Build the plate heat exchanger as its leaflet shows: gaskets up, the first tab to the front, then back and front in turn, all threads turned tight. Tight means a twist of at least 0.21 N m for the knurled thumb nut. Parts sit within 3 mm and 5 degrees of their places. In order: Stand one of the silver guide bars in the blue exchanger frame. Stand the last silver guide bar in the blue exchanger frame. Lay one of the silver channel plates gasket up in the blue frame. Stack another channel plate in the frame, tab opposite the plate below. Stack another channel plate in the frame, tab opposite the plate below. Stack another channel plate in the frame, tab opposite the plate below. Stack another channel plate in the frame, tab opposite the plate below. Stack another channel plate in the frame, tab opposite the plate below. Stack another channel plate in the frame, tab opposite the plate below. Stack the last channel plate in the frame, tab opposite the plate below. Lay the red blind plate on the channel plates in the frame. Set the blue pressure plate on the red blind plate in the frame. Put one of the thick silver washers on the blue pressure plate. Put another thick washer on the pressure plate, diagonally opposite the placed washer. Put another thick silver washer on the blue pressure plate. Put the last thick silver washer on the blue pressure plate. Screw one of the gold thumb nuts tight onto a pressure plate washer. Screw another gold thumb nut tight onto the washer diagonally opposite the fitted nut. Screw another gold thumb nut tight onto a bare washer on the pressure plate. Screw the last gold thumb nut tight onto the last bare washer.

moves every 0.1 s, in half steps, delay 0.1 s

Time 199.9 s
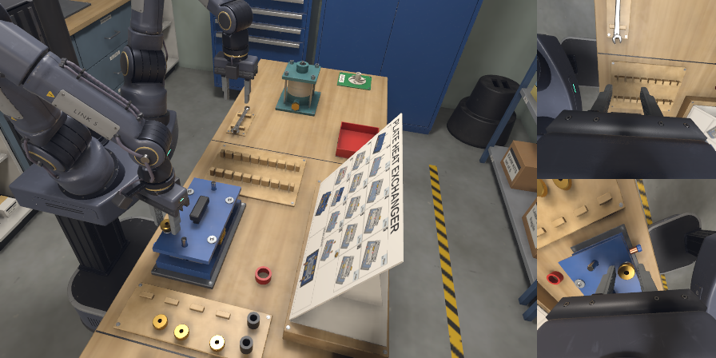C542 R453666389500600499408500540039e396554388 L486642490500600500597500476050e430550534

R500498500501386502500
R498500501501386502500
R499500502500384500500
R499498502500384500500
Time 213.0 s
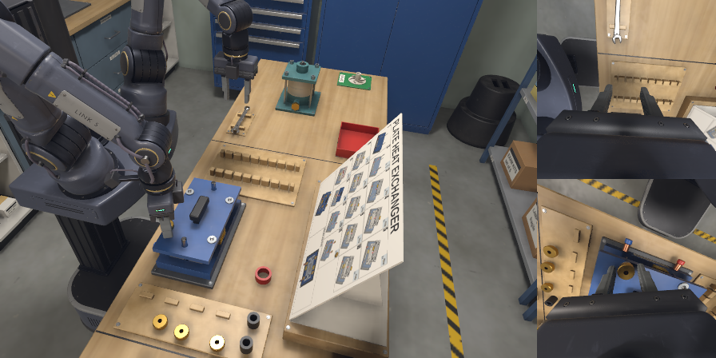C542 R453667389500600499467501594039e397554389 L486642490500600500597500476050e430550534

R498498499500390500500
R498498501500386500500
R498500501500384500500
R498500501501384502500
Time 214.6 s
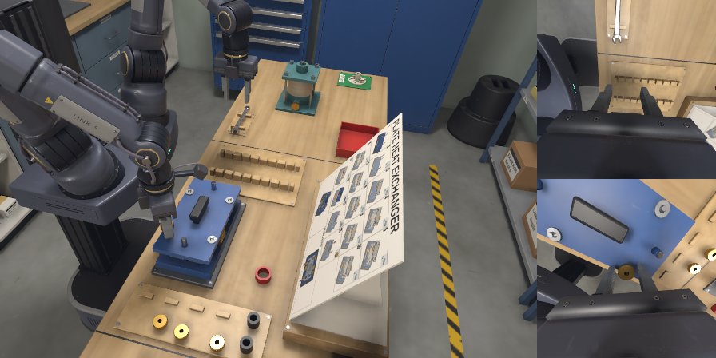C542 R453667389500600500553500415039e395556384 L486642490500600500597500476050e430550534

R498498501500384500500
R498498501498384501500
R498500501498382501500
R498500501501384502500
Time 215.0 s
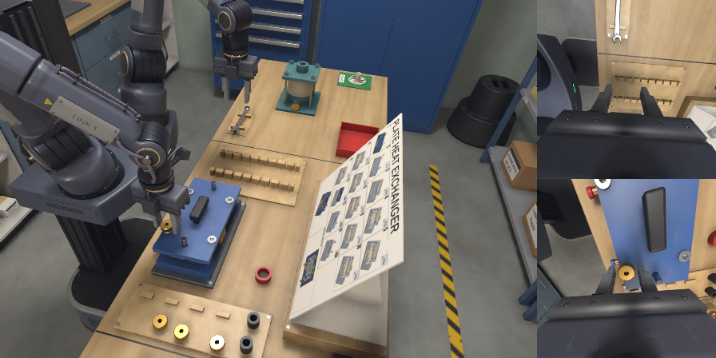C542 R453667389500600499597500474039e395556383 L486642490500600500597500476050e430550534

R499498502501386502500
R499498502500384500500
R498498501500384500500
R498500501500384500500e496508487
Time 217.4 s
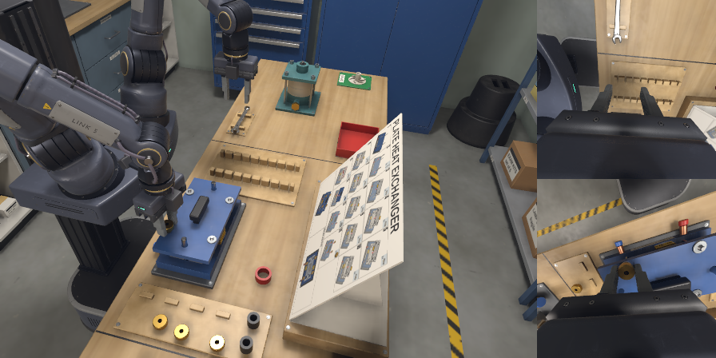C542 R453667389500600499544500590035e394558380 L486642490500600500597500476050e430550534

hold
R498496501
R498486501
R498474501500502500500
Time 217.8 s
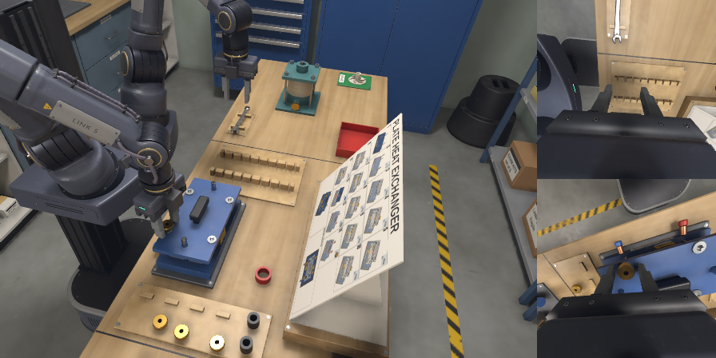C542 R453666389500600500544500590042e393558380 L486642490500600500597500477050e430550534

R499464498500508500500
R500460492500520500500
R501470477499544498500
R501484462500566500500
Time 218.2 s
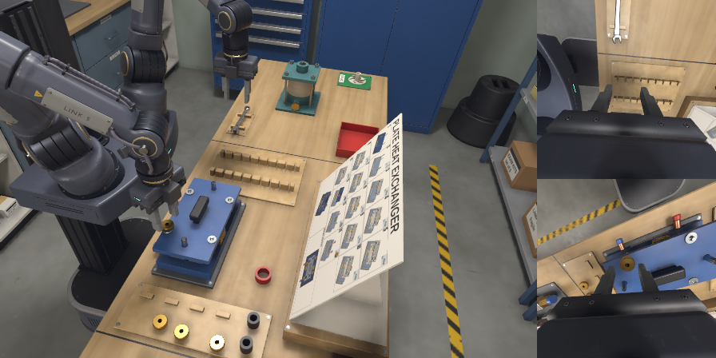C542 R453659388500600499553500585042e390556384 L486642490500600500597500476050e430550534

R502494451500580500500
R503498445498588501500
R503498445498588499500
R503498447499588498500
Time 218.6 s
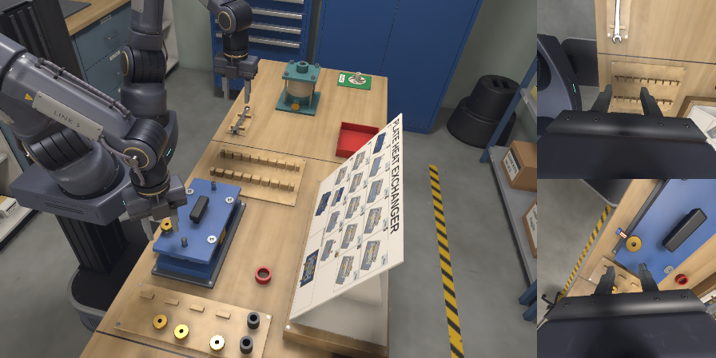C542 R454658376500600499594501533042e390556384 L486642490500600500597500476050e430550534

R503498445499590498500
R503500445498588501500
R502498443498590501500
R502498443500592500500
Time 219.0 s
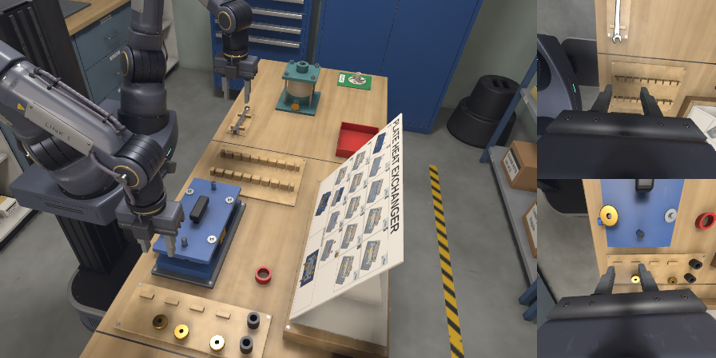C542 R455658365499600499597500475042e391556383 L486642490500600500597500476050e430550534

R503498447499588498500
R503498447499588498500e509512481
R503498447500588500500
R503502445500590500500
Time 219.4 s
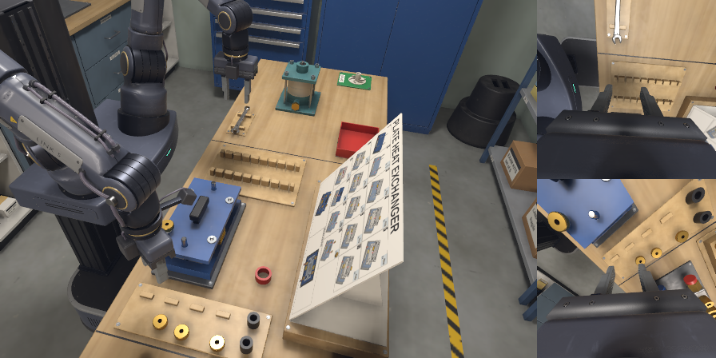C542 R455658352499600500554500416042e394559378 L486642490500600500597500476050e430550534

R505514453498588501500
R503532460498588501500
R501562477500578500500
R499582490499564498500
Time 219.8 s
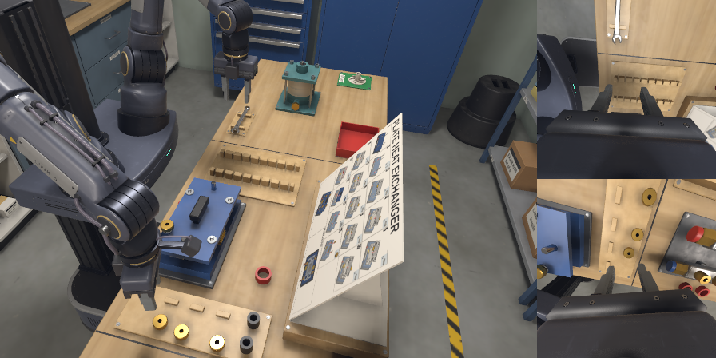C542 R456663343499600500502500400042e397562375 L486642490500600500597500476050e430550534

R498576499499540498500
R496552501500518500500
R499524502
hold
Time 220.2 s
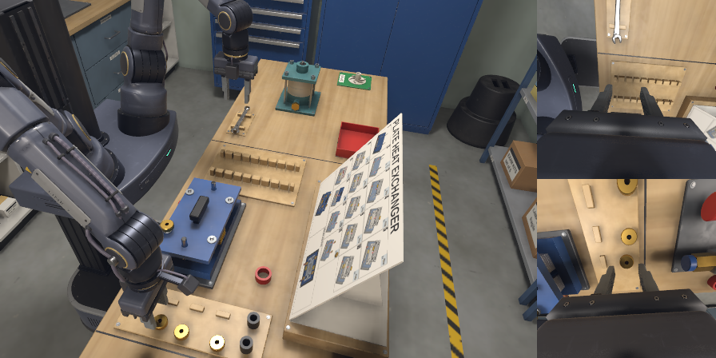C542 R456677343499600501477500403042e404567369 L486642490500600500597500476050e430550534

R499498502498500499500
hold
hold
R500508500
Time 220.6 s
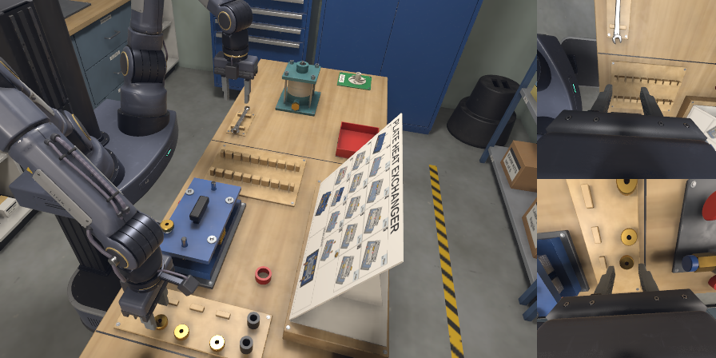C542 R456678343500600500476499403042e404567369 L486642490500600500597500476050e430550534

R502518499
R500530500502500499500
R500536500
R498530501
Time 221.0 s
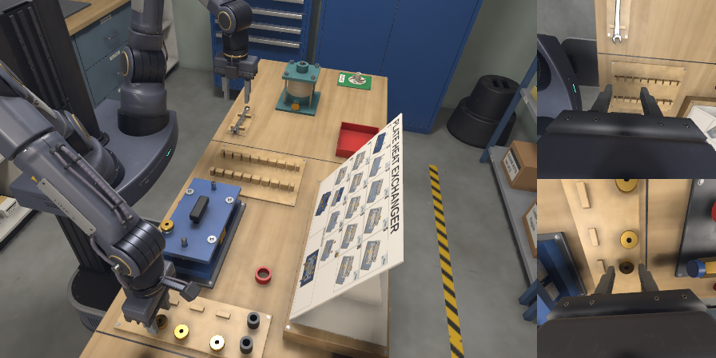C542 R456683342500600501476500403042e406569367 L486642490500600500597500476050e430550534

R498518501
R499508502
R498502501500500500460
R498498501500500500460
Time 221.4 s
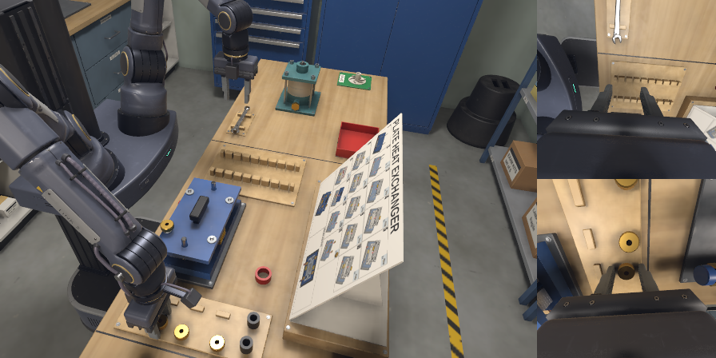C542 R456687342500600501477500403042e408571365 L486642490500600500597500476050e430550534

R498498501500500500460
hold
R499498502499500498461
hold
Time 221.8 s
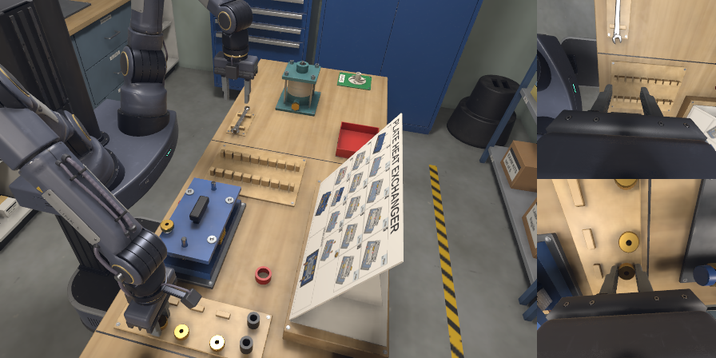C542 R456687342500600501477501403029e407571365 L486642490500600500597500476050e430550534

R499494502
R499472502
R499444502
R498410501
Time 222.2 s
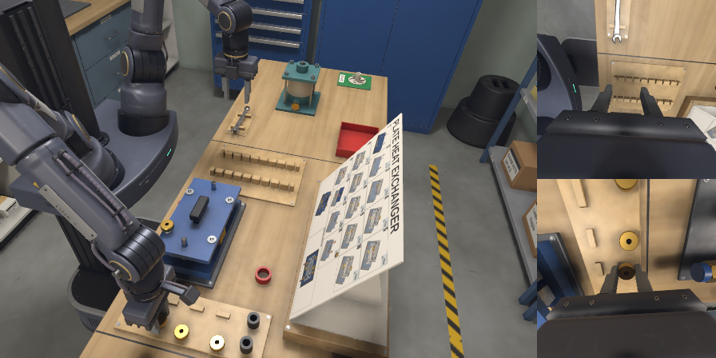C542 R456681342500600500476501403029e405568368 L486642490500600500597500476050e430550534

R501388504498496501500
R506390515501478502500
R511416530501458502500
R519448549500430500500
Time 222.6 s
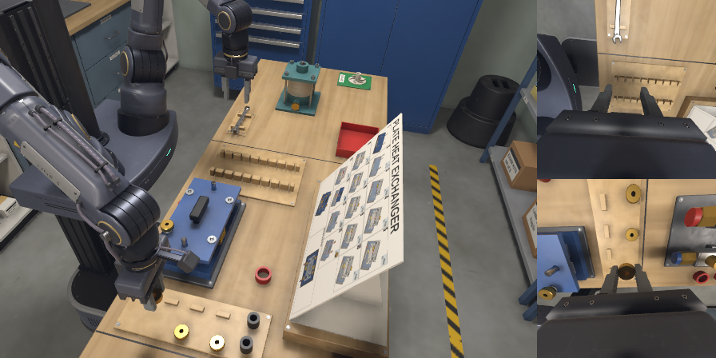C542 R457662344500600500487500401029e399562375 L486642490500600500597500476050e430550534

R524476568500406500500
R528492581500392500500e499502498
R529498583502392499500e507506494
R529500585502390499500
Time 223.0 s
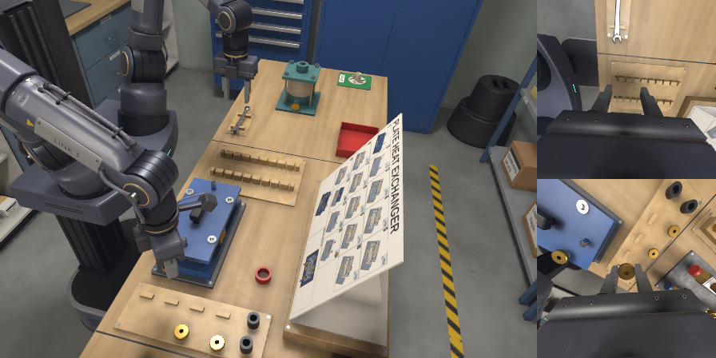C542 R463657358500600500553500415029e397560377 L486642490500600500597500477050e430550534

R531498585500388500500
R531498585500390500500
R531500585502390499500
R531500585502388499500
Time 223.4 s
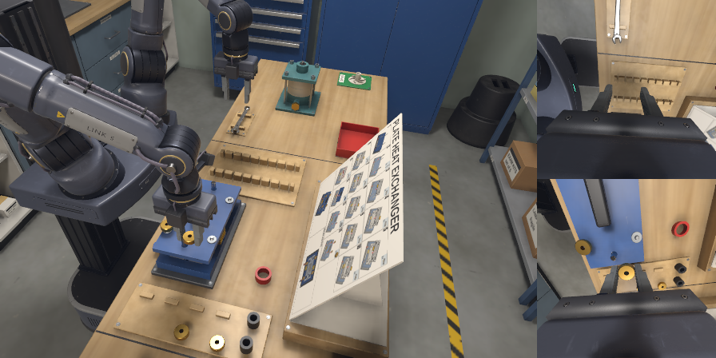C542 R471657378499600500600501490029e402562376 L486642490500600500597500476050e430550534

R531498585500390500500
R531498585500390500500e545524483
R531498583502392499500
R531498583502392499500
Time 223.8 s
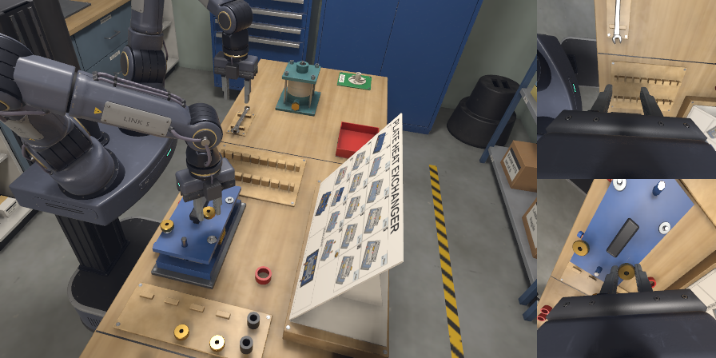C542 R479657396499600500575501566029e411566372 L486642490500600500597500476050e430550534

R530500581502390499500
R528502575500390500500
R524508566500392500500
R516518545502402499500
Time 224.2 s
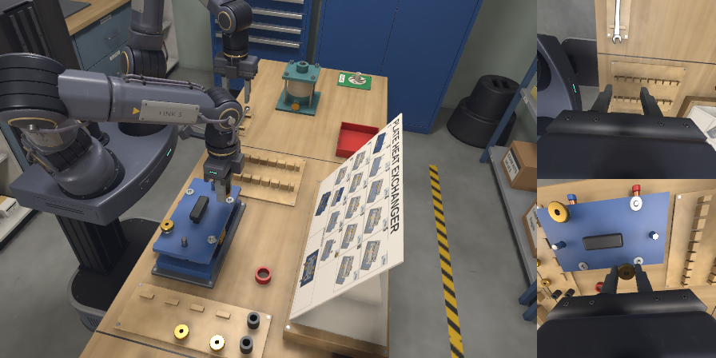C542 R485658410499600499515501599029e421571371 L486642490500600500597500476050e430550534

R507526523502416499500e532538482
R500524508502446499500
R499516502500476500500
R498508501
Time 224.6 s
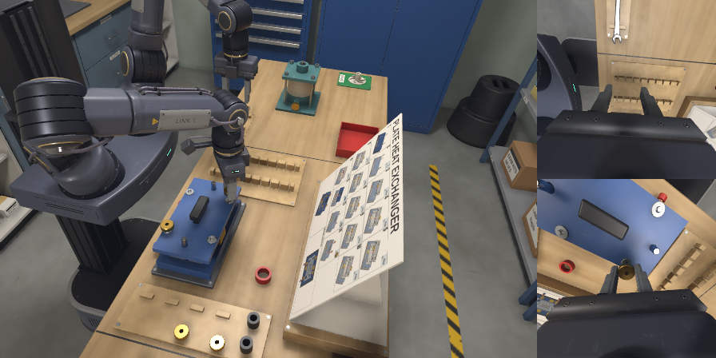C542 R486663414499600500464500593029e429579368 L486642490500600500597500476050e430550534

R498502501500498500500
hold
hold
hold
R498498501499500498500
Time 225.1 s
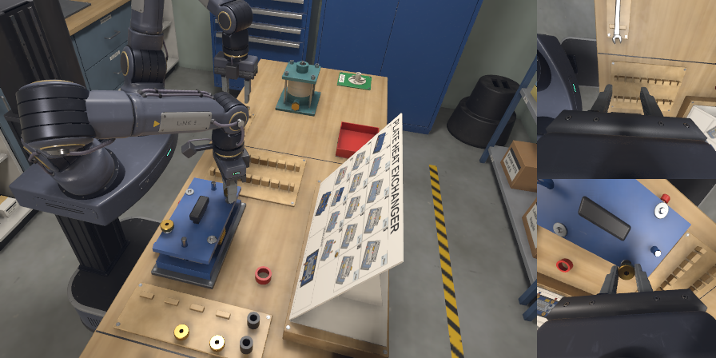C542 R486664414499600500463500593029e429579368 L486642490500600500597500476050e430550534

R498500499501500496500
R498506499
R498508501
R498510501
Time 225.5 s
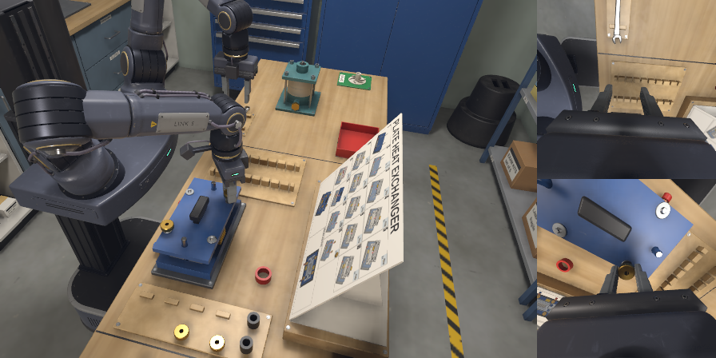C542 R486665414501600500463500593029e428579368 L486642490500600500597500476050e430550534

R498508501
hold
R498498501
hold
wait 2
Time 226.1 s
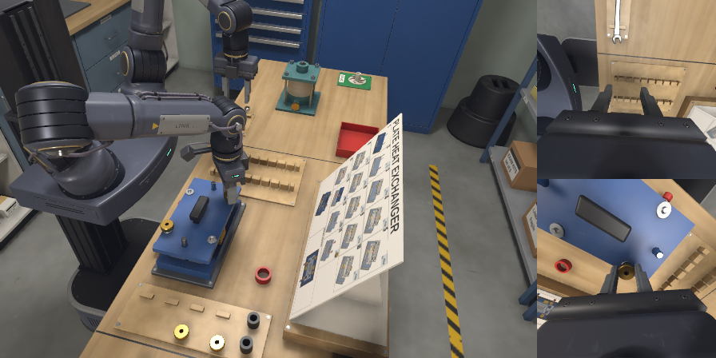C542 R486665414501600500463500593029e429579368 L486642490500600500597500476050e430550534

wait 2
R498498501500550500500
R498498501500600500500
R498500501500618500500
R498500501500624500500
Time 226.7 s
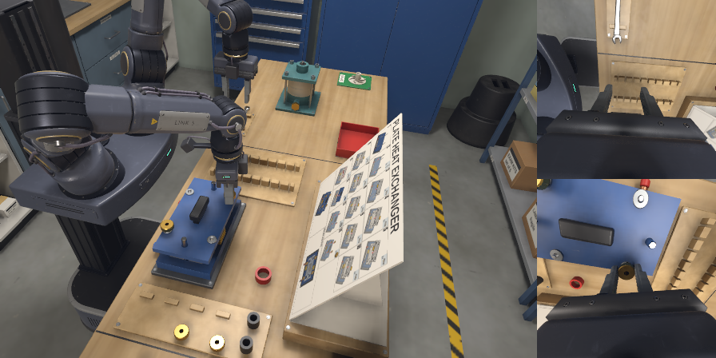C542 R486665414501600500507500600029e428577370 L486642490500600500597500476050e430550534

R498500501502624499500
R498500501502622499500
R498500501502622499500e497484520
R498500501502624499500
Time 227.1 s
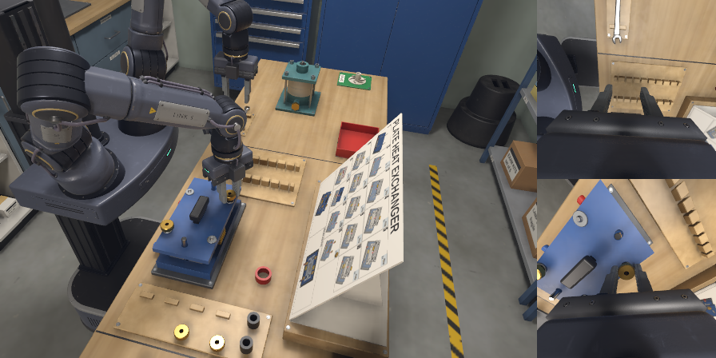C542 R486666414501600500582500557029e427571376 L486642490500600500597500476050e430550534

R498500501502624499500
R498500501501622498500
R498500501501622498500
R498500501501624498500
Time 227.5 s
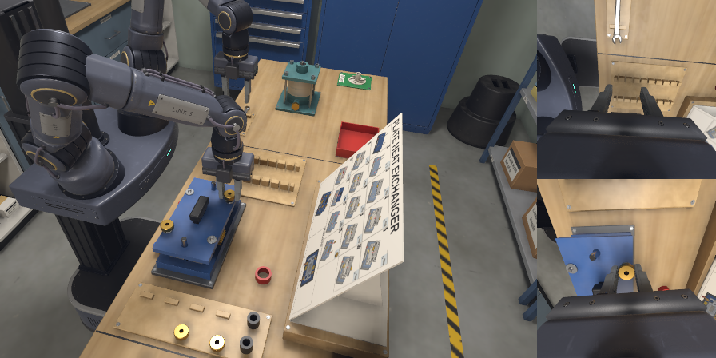C542 R486666414500600500592500461029e427566383 L486642490500600500597500476050e430550534

R498500501501624498500
R498500501502622499500
R498500501500620500500
R498500501500624500500
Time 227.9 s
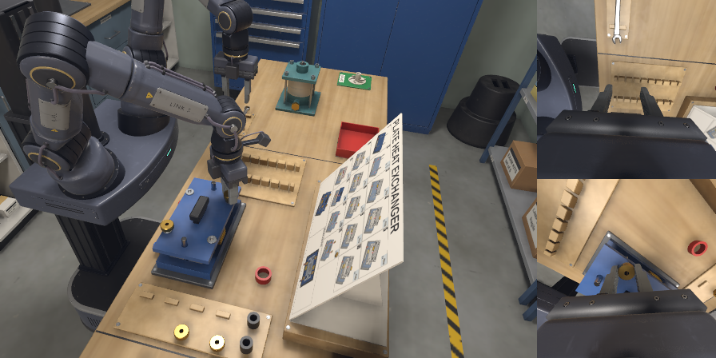C542 R486666414501600500526500403029e426563389 L486642490500600500597500476050e430550534

R498500501502622499500e500490521
R498500501502622499500
R498500501502620499500
R498500501502622499500
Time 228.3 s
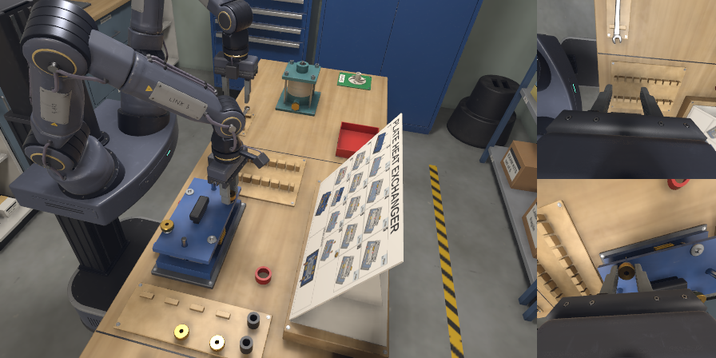C542 R486666414501600500450500413029e426561393 L486642490500600500597500476050e430550534

R498500501502622499500
R498500501501624498500
R498500501501622498500
R498500501501622498500e499494523
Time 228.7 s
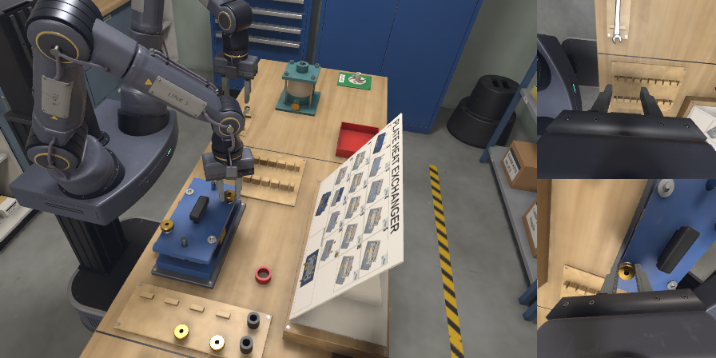C542 R486666414500600500401500484029e426559399 L486642490500600500597500476050e430550534

R498500501501624498500
R498500501501624498500
R498500501501622498500
R498500501500614500510
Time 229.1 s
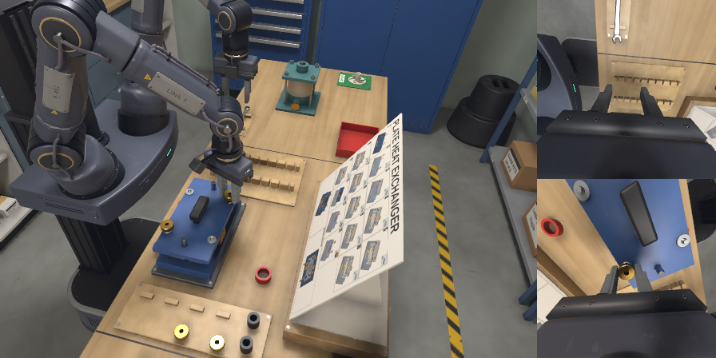C542 R486666414501600500427500568029e426557405 L486642490500600500597500476050e430550534

R498500501500570500500
R498500501499528498500
hold
R500498500500492500500
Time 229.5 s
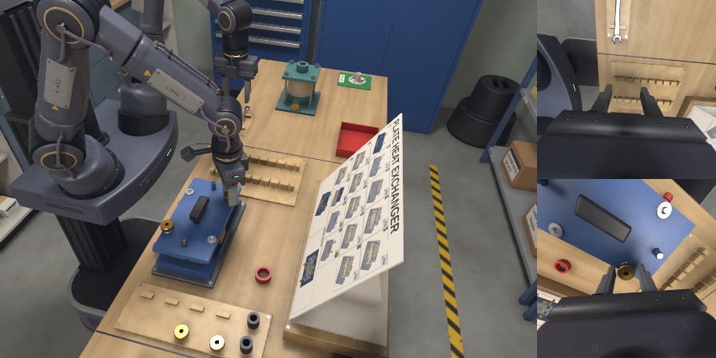C542 R486666414501600500463500593039e426556410 L486642490500600500597500476050e430550534

R500498500500448500500
R498500499500404500500
R498498499500384500500
R498498501500380500500
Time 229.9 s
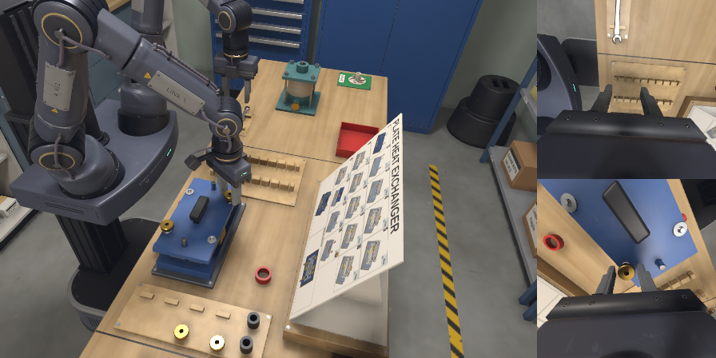C542 R486666414501600500424500565039e426557407 L486642490500600500597500476050e430550534

R498498501498380499500
R498500501498378499500e502510464
R498500501500378500500
R498498499500380500500
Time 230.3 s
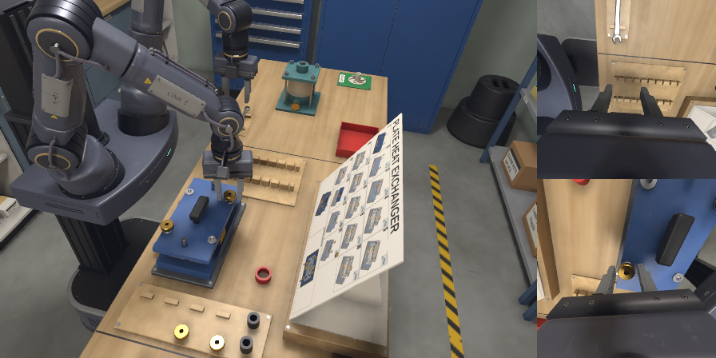C542 R486666414501600500402501482039e426558400 L486642490500600500597500476050e430550534

R498498501500376500500
R498498501498378501500
R498500501498380501500
R498500501498380501500
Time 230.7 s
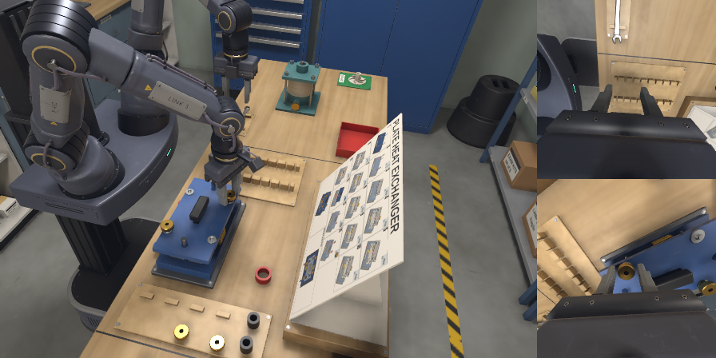C542 R486666414501600500462500407039e426561392 L486642490500600500597500476050e430550534

R498500501500376500500
R498498501500380500500
R498498501500380500500
R498498501498378501500e505520469
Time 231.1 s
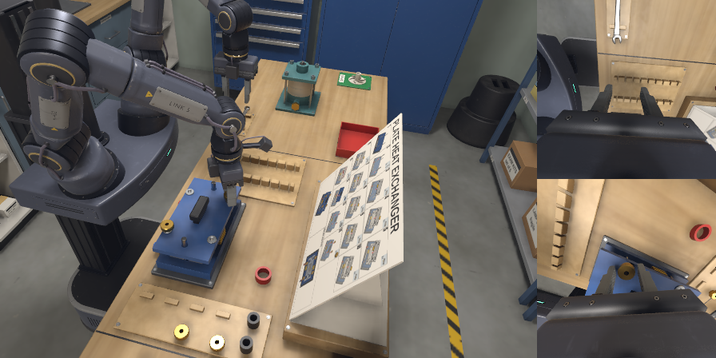C542 R486666414501600500548500412039e426564387 L486642490500600500597500476050e430550534

R498500501498376501500
R500500500500380500500
R500498500499380498500
R498498501499380498500
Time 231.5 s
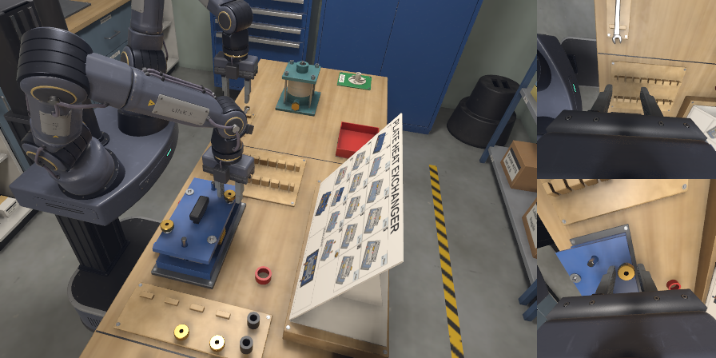C542 R486666414501600500596500472039e427567382 L486642490500600500597500476050e430550534

R496500501498376501500
R498500501498378501500
R498498501500376500500
R498498501500378500500e505528469
